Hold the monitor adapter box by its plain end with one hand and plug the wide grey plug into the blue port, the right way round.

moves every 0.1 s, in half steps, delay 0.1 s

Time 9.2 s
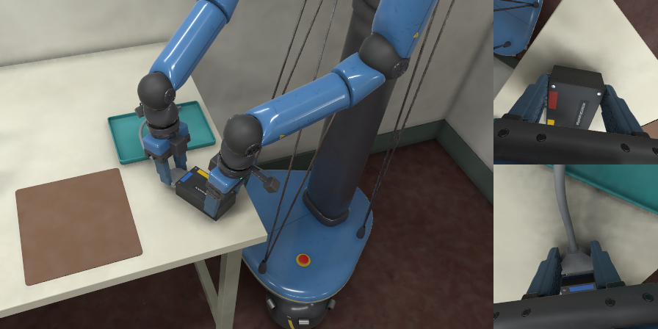C549 R477730436513599490561500579040e506633502 L505726417486599510439500421070e580647448

hold
hold
R510498493499500499500 L496506504
R503496497500500500500 L498504504501500501500
R499498501500500500500 L501502501
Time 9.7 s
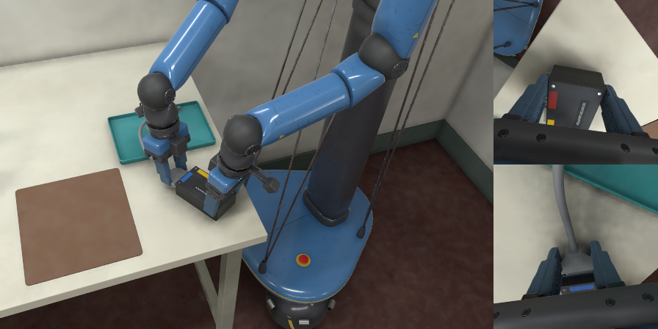C549 R477730436513599490561500579040e506633502 L505726417486598510439500421070e580647448

R497498503 L504502499
R496498504501500501500 L506502497
hold
hold
R499500501500500500500 L504502499
R500500500500500500522 L503502500499500499520
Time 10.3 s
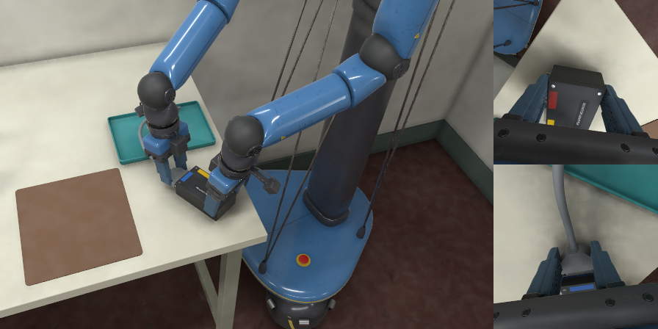C549 R477730436513599490561500579040e506634502 L505726417485598511439500421070e581647448

R500500500 L501502501
hold
hold
hold
hold
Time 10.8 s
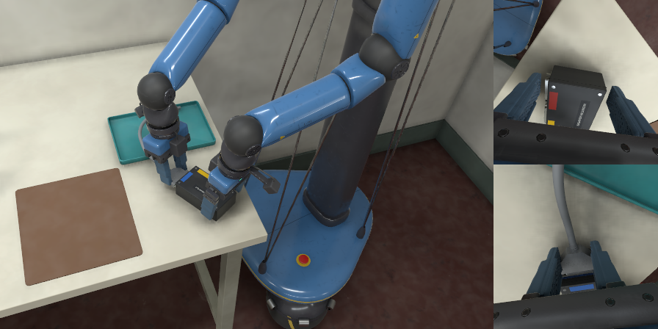C549 R477730436513599490561500579041e506634502 L505727417486598511439500421090e580647448

hold
hold
R500496500 L500496500
R500478500 L501480499
R497454503 L503458497
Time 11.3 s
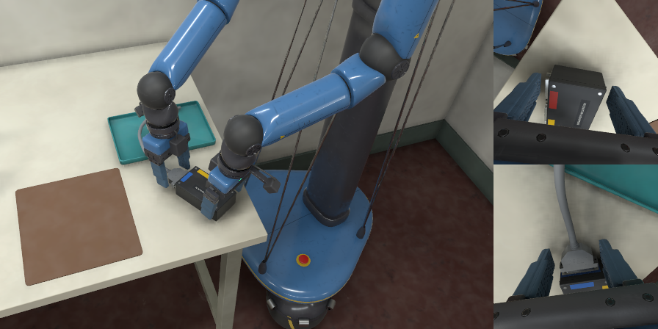C549 R477729436513599490561500579062e506634503 L505726417486598511439500421090e581647448

R491432508 L509440495
R485422514 L516432491
R485430516 L517438489
R487448512 L515454489
R491472505 L509476492
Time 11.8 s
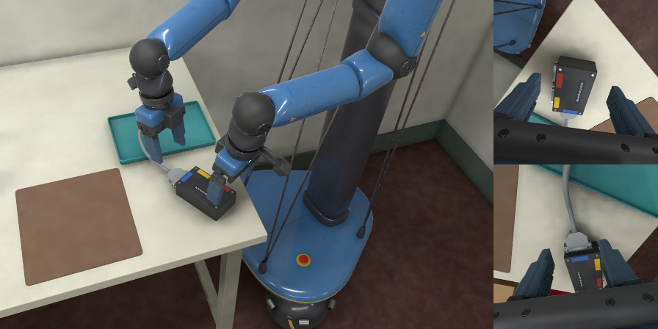C549 R474710439513599490561500579062e509639511 L508710415486598510439499421090e584648450

hold
hold
hold
hold
hold
hold
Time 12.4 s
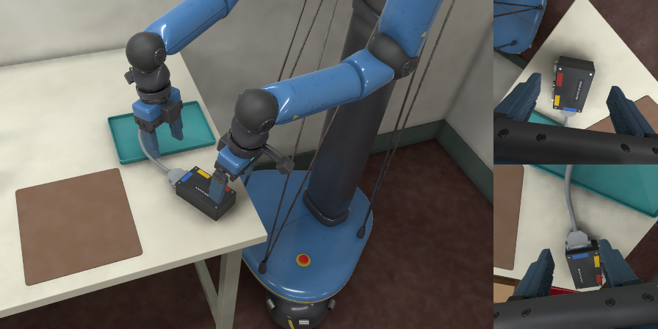C549 R473708439513599490561500579062e509639511 L509708414486598511439500421090e585648451

hold
hold
hold
hold
hold
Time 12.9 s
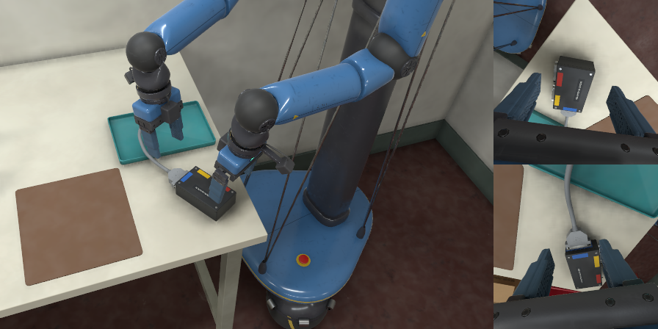C549 R473708439513599490561500579062e509639511 L509708414486598511439500421090e585648451

hold
hold
hold
hold
hold
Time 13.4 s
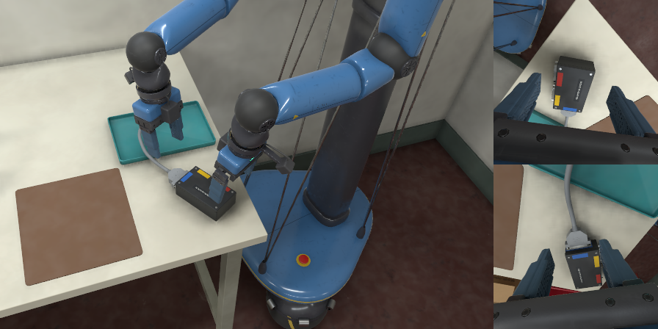C549 R473708439513599490561500579062e509639511 L509708414486598511439500421090e585648451

done
